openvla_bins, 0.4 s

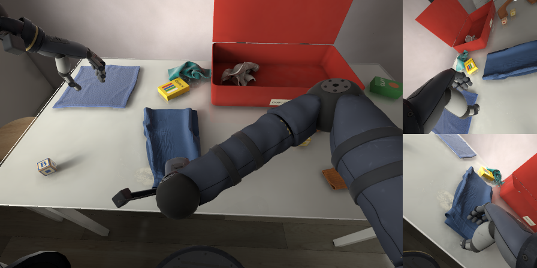R -66 142 533, 0 62 79, -13 -78 61, 52, tips 15 13 125, 21 80 126, 4 80 126, -13 81 121, -28 83 110. L -318 -148 545, 0 61 79, -77 50 -39, 50, tips 15 -15 124, 21 -79 125, 4 -79 125, -13 -80 122, -28 -82 109. Base. Head 6 52. Camera 531, 0 -61 -79

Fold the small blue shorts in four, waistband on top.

128 131 131 128 128 128 138 128 128 128 128 128 128 128 128 128 128 128 128 128 128 128 128 128 128 128 128 128 132 128 128 128 128 128 128 128 128 128 128 128 128 128 128 128 128 128 128 128 128
